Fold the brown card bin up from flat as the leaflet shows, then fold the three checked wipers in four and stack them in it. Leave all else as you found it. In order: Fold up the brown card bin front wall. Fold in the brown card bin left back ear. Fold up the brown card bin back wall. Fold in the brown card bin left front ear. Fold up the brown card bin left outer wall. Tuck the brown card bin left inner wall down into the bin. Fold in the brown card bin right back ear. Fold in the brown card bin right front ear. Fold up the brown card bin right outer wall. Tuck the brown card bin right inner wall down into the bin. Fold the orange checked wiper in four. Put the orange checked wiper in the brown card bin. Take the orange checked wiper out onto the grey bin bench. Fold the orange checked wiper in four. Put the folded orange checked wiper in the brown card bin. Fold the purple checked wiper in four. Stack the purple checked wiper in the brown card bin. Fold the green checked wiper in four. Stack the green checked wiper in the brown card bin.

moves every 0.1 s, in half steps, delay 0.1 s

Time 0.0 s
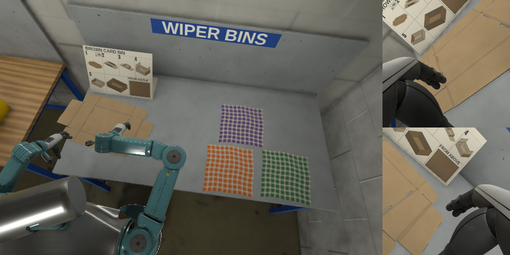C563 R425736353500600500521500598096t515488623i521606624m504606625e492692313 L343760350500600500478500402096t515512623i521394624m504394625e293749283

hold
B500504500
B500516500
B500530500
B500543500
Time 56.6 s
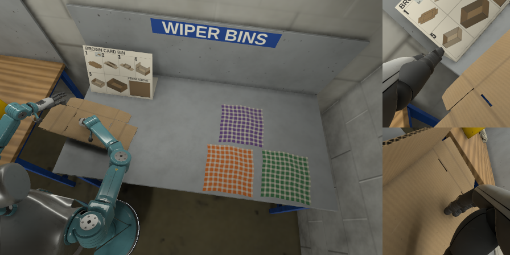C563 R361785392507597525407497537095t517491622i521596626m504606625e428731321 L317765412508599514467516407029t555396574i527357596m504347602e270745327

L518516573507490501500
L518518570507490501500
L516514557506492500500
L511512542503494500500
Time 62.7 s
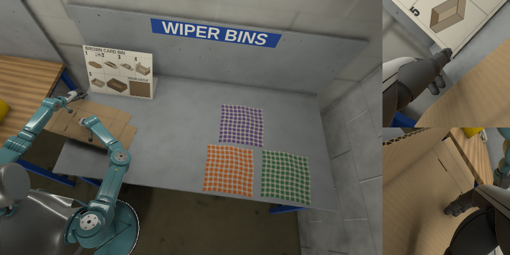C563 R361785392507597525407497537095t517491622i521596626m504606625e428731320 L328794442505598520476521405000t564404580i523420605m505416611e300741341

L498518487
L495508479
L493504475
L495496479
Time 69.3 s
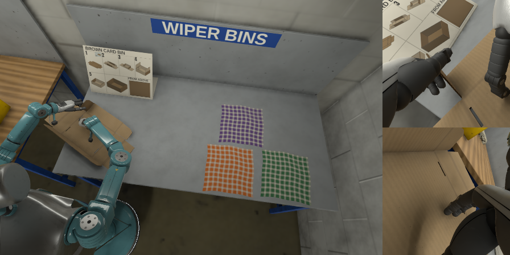C563 R361785392506597525407496536096t515488623i521596627m504606625e428731320 L337778414511598514436518425000t564404580i523420604m505416611e279748330

Ri500497501
Ri501499500
hold
Ri501500500
Ri501499500 Li500500501
hold
Rt501499499
Ri501500500
Rt501500499
Rt500500501i500499500
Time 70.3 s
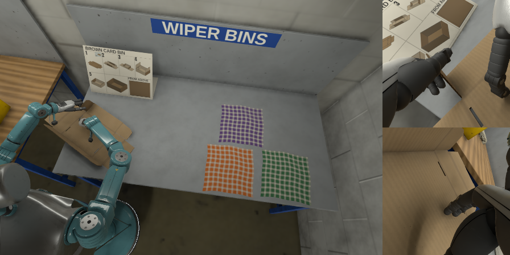C563 R361785392506597525407496536096t516488622i521596626m504606625e429731320 L337778414511598514436518425000t564404580i523419605m505416611e279748330

hold
hold
Li500500499
Ri500498501
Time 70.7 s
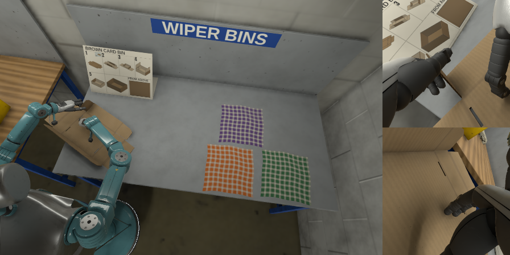C563 R361785392506597525407497536096t515488623i521596626m504606625e428731320 L337778414511598514436518425000t564404580i523420605m505416611e279748330

hold
Ri500497501
Ri501497501
Ri501498500
Rt499500500
Ri501499500
Ri500497501 Li500500501
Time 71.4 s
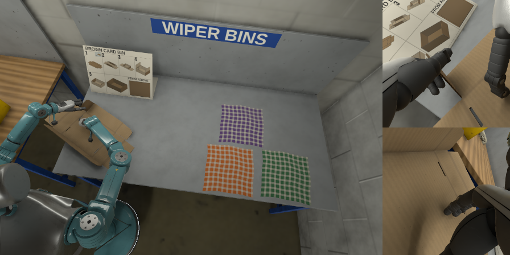C563 R361785392506597525407496536096t515488623i521596626m504606625e428731320 L337778414511598514436518425000t564404580i523420604m505416611e279748330

L500500506
Ri500498501 L501496514
Ri501499500 L503490524i501500500
Ri501500500 L502484534
Ri501501499 L496482540500502500500
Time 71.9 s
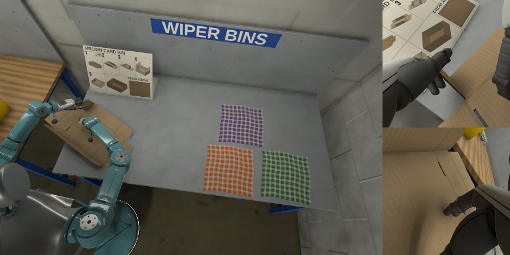C563 R361785392506597525407496536096t515488623i521595627m504606625e429731320 L337776418511598514436518425000t564404580i523420605m505416611e282745333

Rt501500500i501502499 L492482539
L486484536500498500500i499500500
Ri501499501 L475484534501494499500
L463486532501490499500
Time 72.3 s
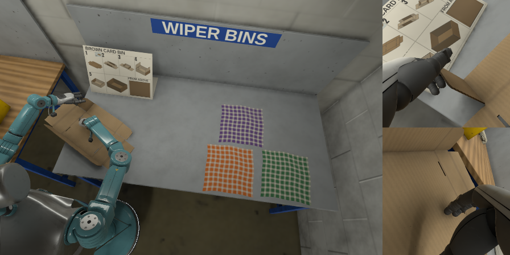C563 R361785392506597525407497536096t515488623i521597626m504606625e429731320 L335772426511598513437518425000t564404580i523420605m505416611e285740338

L452492532501486499500
Ri500501499 L445498534503486500500
Ri500502499 L442512534503486500500
Ri500503499 L444522533503486500500
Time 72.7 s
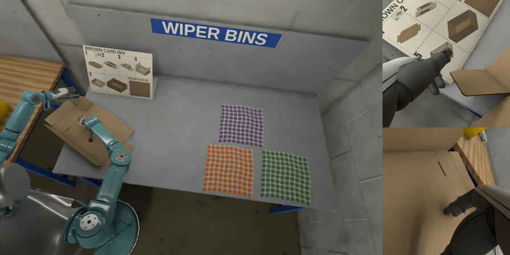C563 R361785392506597525407497536096t515488623i521596627m504606625e429731320 L324771433511598516444519419000t564404580i523420605m505416611e283738339

Rt500500499i501501500 L452524527501490499500
L467520519501494499500
Rt500501500i501501500 L483512509
hold
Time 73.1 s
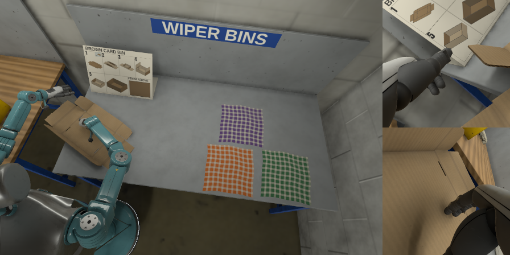C563 R361785392506597525407497536096t515488622i521597626m504606625e429731320 L316775437511598518450521416000t564404580i523420605m505416611e284737340

Rt500500501
Ri501502499
hold
hold
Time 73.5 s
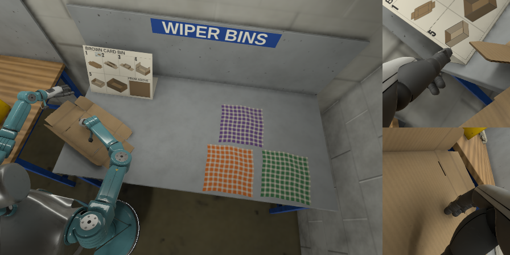C563 R361785392506597525407497536096t515488623i521597626m504606625e429731320 L315775437511598518450521416000t564404580i523420605m505416611e283737340

Ri500499501
Ri500498501
R500508500497500492500
R500506500495500488500t501499500i501500500
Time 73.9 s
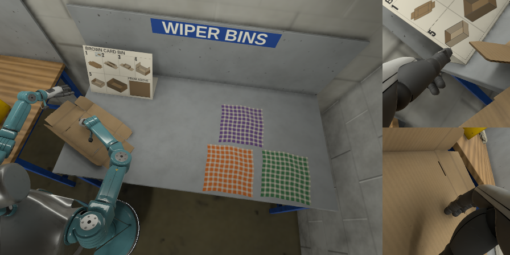C563 R361785392507597525407497536096t515488623i521597626m504606625e428731321 L315775437511598518450521416000t564404580i523420605m505416611e283737340

R499504501495502485500t500499500i501501500
R499506501495502485500
R500508500495500488500
R500512500i501501499
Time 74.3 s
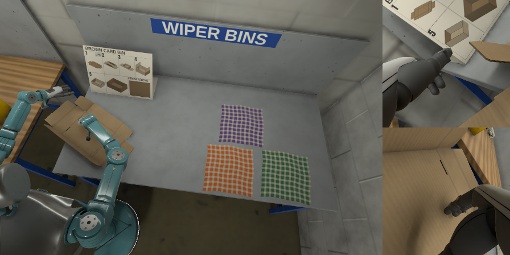C563 R361784392514596522407505537096t515488623i521597627m504606625e424728322 L315775437511598518450521416000t564404580i523420605m505416611e283737340

Ri501501499
R503512500i501502499
Ri501499501
Ri501498501
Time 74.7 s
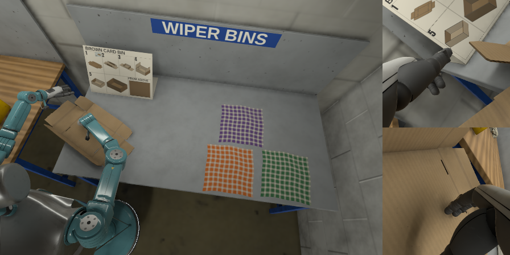C563 R361784392515596522407506536096t515487623i521598626m504606625e424728322 L315775437511598518450521416000t564404580i523420605m505416611e283737340

Ri501497501
Ri501500500
hold
R501510499
L499516501500498497500
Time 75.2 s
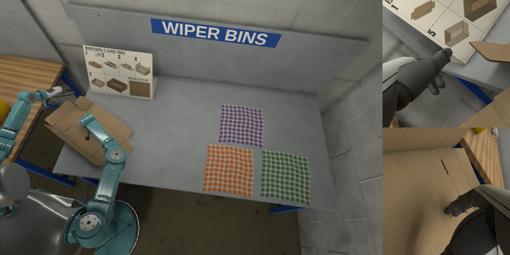C563 R361784392515596522407506536096t515487623i520597626m504606625e424728322 L315775437511598518450521416000t564404580i523420605m505416611e283737340

L496536502497494494500
L496554502495490490500
L494566500494488489500
Ri502500500 L493570499495490490500
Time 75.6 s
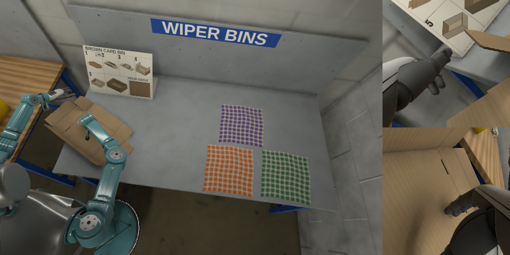C563 R361784392515596522407506536096t515487623i520597626m504606625e424728322 L315786437516598515457521412000t564404580i523420605m505416611e286739339

L496564499497494494500
L496552496
L497536494
R501508499 L488522486
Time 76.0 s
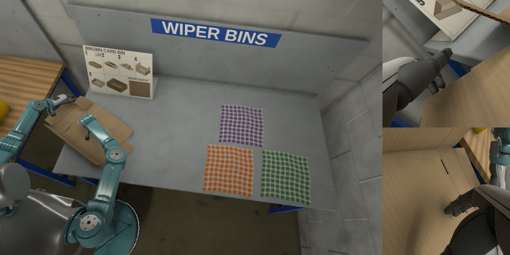C563 R361784392515596522407506536096t515487623i521597626m504606625e424728322 L314797436518597514460521411000t564404580i523420605m505416611e290741339

L483510477
Ri501499500 L477504471500498500500
R501510499 L477502471
L476500473500496500500e457516467
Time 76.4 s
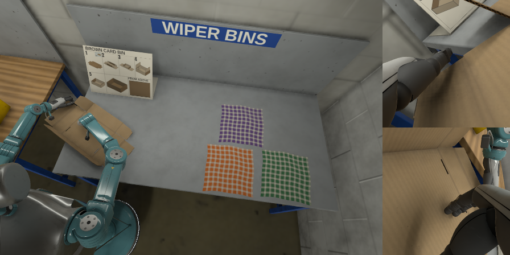C563 R361784392515596522407506536096t515487623i521598626m504606625e424728322 L310798431518597515460521411000t564404580i523419605m505416611e282746333

Ri501497501 L473500473499494499500
Ri501496501 L473502473499494499500
L476502473500494500500
R503510500 L477502474500494500500i501501499
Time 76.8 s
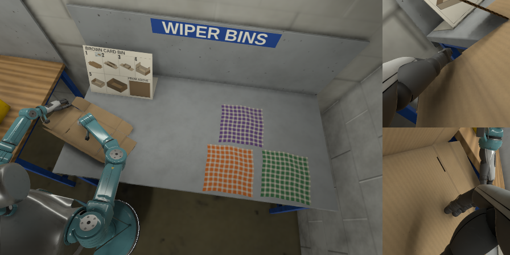C563 R361784392515596522407506536096t515487623i522598626m504606625e424728322 L304798425517597515465521409000t564404580i523419605m505416611e274749326

Ri500496501 L477500471500494500500i501502499
L479502470500494500500
L481502470501496499500
L481500470501496499500
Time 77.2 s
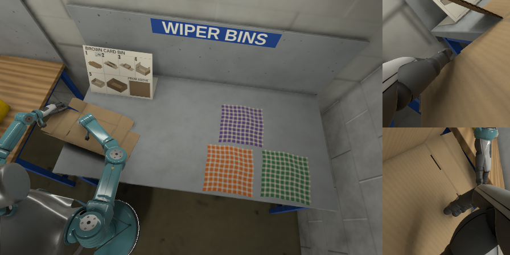C563 R361784392515596522407506536096t515487623i521596627m504606625e424728322 L299798418516597517469521407000t564404580i524419604m505416611e268751319

Ri500498500 L483500468500494500500
R503510500i500499500 L484500470500494500500
L486502468500494500500i499501500
Ri500499500 L487502467500494500500
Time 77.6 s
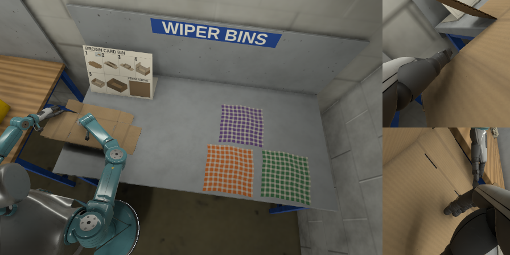C563 R361784392515596522407506536096t515487623i521596626m504606625e424728322 L296798412516597517473521406000t564404580i523419604m505416611e263752312

R503508500 L488502465500494500500
L490502467500496500500
L490500467500496500500i500502501
R503510500 L491500471500496500500
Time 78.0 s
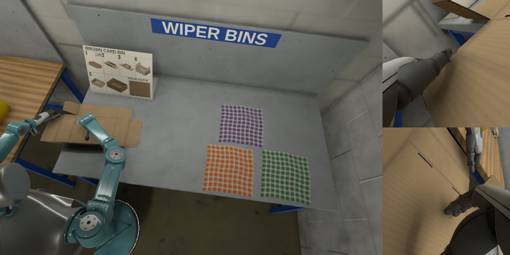C563 R361784392515596522407506536096t515487623i521596626m504606625e424728322 L293798404515597518477521405000t564404580i523419605m505416611e258753304

Ri500498501 L496502478500496500500
R503508500 L498502487
Li501501500
hold
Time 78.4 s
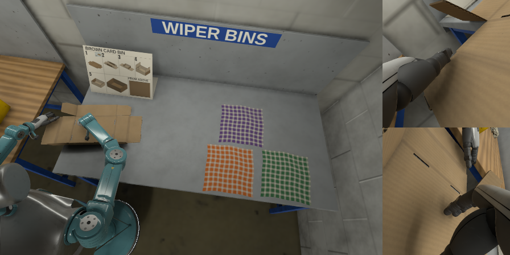C563 R361784392515596522407506536096t515487623i521595627m504606625e424728322 L293798401515597518479521405000t564404580i523420606m505416611e257754301

Ri500499500 Li501500499
R504510501
Ri500500499
R503508500
Ri500499500
R503510500i500500501 L500500500500500500500
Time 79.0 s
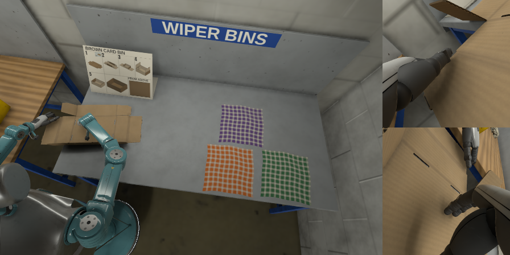C563 R361784392515596522407507536096t515487623i521596626m504606625e424728322 L293798401515597518479521405000t564404580i523420605m505416611e257754301

Ri500499501
Li500499500
R501508501
hold
Ri501500500
R504510501i500501499
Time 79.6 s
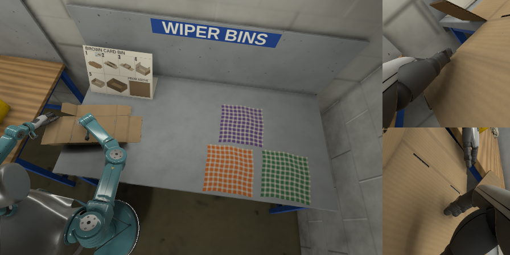C563 R361784392515596522407507536096t515487623i521596627m504606625e424728322 L293798401515597518479521405000t564404580i523419605m505416611e257754301

Li499501500
R503508500i500501500
R501508501i500501500
Ri501500500
Ri500499500
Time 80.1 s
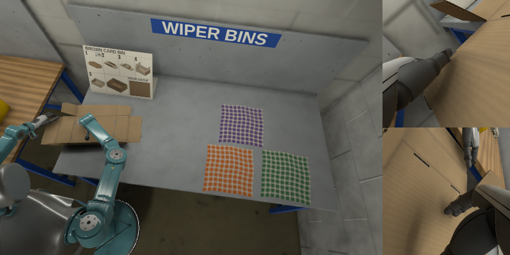C563 R361784392515596522407507536096t515487623i521596626m504606625e424728322 L293798401515597518479521405000t564404580i522420605m505416611e257754301

Ri501500500 Li501500501
Ri500500501
hold
Ri500499500 Li500501500
Ri500501499
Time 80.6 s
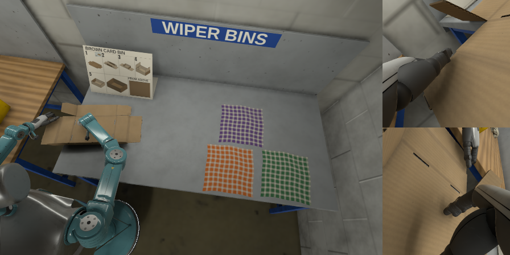C563 R361784392515596522407507536096t515487623i521596627m504606625e424728322 L293798401515597518479521405000t564404580i523419606m505416611e257754301

Ri500502499
R503510500i500503499 Li500501499
Ri500502500 L500500497
L498500493
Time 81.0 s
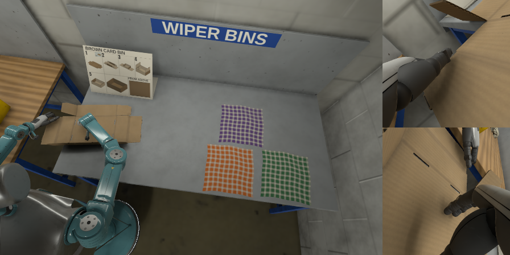C563 R361784392515596522407507536096t515487623i521597626m504606625e424728322 L293798401515597518479521405000t564404580i523420605m505416611e257754301

R501508501i500501500 L496500486
Ri500502499 L495500479
L495500476
L496500478
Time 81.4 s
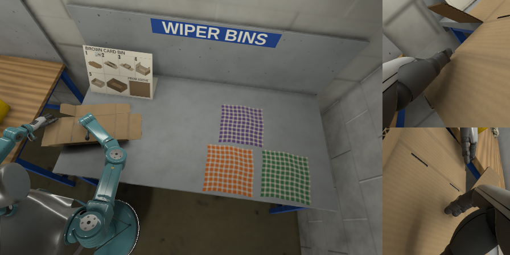C563 R361784392515596522407507536096t515487623i521599626m504606625e424728322 L292798397515597518479521405000t564404580i523420605m505416611e255753297

Ri500499500 L499500480
Ri500498501 L499502483
Ri500497501 Li501500500
L500500497
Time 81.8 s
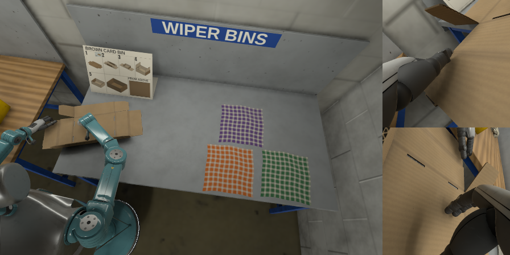C563 R361784392515596522407507536096t515487623i520598626m504606625e424728322 L291798393515597518479521405000t564404580i523420605m505416611e253753294

Ri501499500
hold
Ri501499500
Ri501498501
R503512500501502501500i501497501 Li499500500
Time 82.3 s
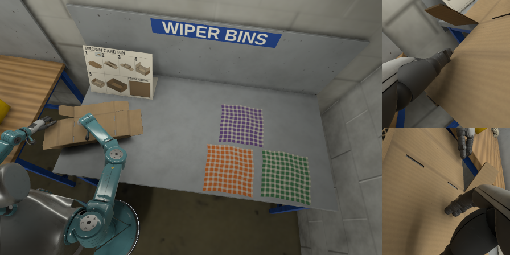C563 R361784392515596522407507536096t515487623i521598626m504606625e424728322 L291798393515597518479521405000t564404580i524420605m505416611e253753294

R504514498502502507500
R506516497502502507500i501499500
R504514498503500506500
Ri501499500
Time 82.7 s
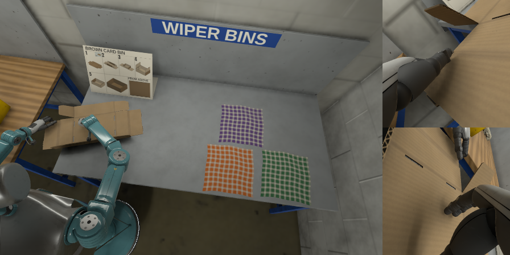C563 R361785392509597525407499537096t515487623i521598626m504606625e428731321 L291798393515597518479521405000t564404580i523420605m505416611e253753294

R501510499499500499500
R501510499
R501512499i500497501
Li501500500
hold
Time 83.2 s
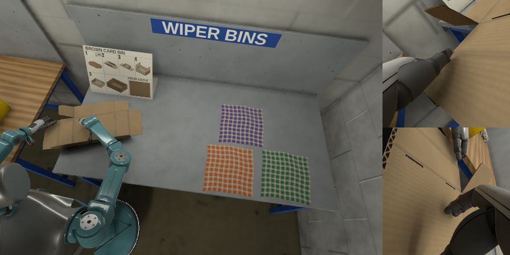C563 R361785392507597525407498537096t515487623i520597626m504606625e428731320 L291798393515597518479521405000t564404580i523419605m505416611e253753294

Ri501498500
hold
hold
R501512501 Li500500501
hold
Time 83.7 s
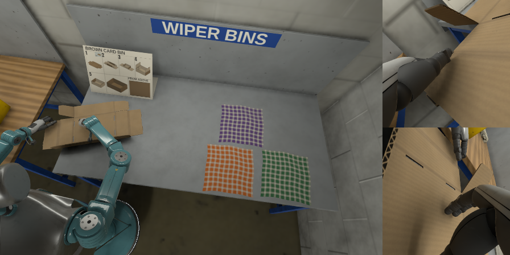C563 R361785392507597525407498537096t515487623i520597626m504606625e428731320 L291798393515597518479521405000t564404580i524419605m505416611e253753294

R503514500i501498501
Ri501497501
hold
Ri501496501 Li500501499
hold
Li499501499
hold
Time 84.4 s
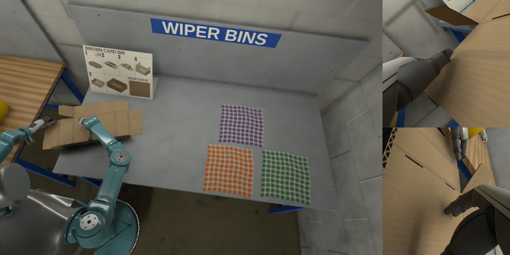C563 R361785392507597525407497537096t515487623i521597626m504606625e428731320 L291798393515597518479521405000t564404580i523420605m505416611e253753294

Ri501497500
Ri501498500
hold
Ri501496501
Ri501495502 Li501500500
hold
Ri501497500
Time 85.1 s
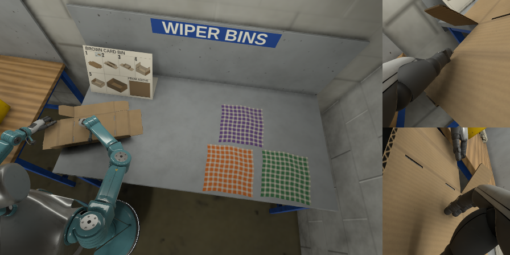C563 R361785392507597525407497537096t515487623i521596627m504606625e428731320 L291798393515597518479521405000t564404580i523420605m505416611e253753294

hold
Ri502499499
Ri502498500
Ri502499501
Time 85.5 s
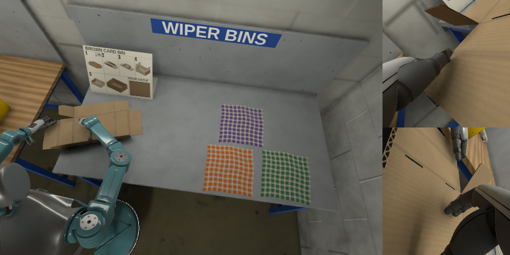C563 R361785392507597525407497537096t515487623i521597626m504606625e428731320 L291798393515597518479521405000t564404580i523420605m505416611e253753294

Ri501498501
Ri501497501
Ri501496501 L499502507499502501500
L494500519
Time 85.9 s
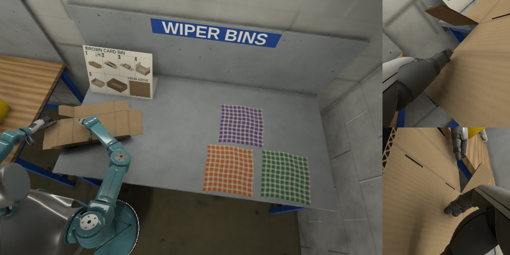C563 R361785392507597525407497537096t515487623i521597626m504606625e428731320 L291798393514597518478521405000t564404580i523420605m505416611e253752295

Ri501496501 L492496533497502503500
L492494547
R503514500 L499484558496500504500
L507470563495500506500
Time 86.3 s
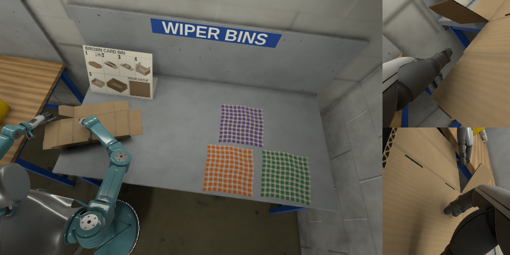C563 R361785392507597525407497537096t515487623i521597626m504606625e428731320 L290796403512598516477518404000t564404580i523420605m505416611e256751304

Ri501497500 L512456567493500507500
L513448569493500507500
L519452566495500506500
L524464560496500507500
